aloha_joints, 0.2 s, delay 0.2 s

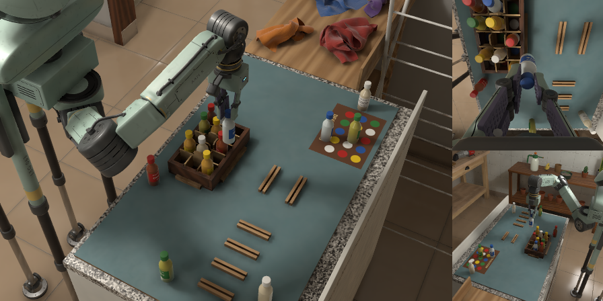R joints 41 117 -61 106 125 -107 -13, 586 139 252, 1 0 -100, 100 1 1, 18. Torso joints 613. Base. Camera 1096 -781 1273, -33 58 -74, 87 49 0
[0.724, 2.047, -1.058, 1.844, 2.185, -1.870, -0.236, 0.15, 0.613, 0.000, 0.000, 0.000]

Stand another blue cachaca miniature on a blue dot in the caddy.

[0.696, 2.050, -0.928, 2.039, 2.313, -1.838, 0.034, 0.00, 0.614, 0.000, 0.000, 0.000]
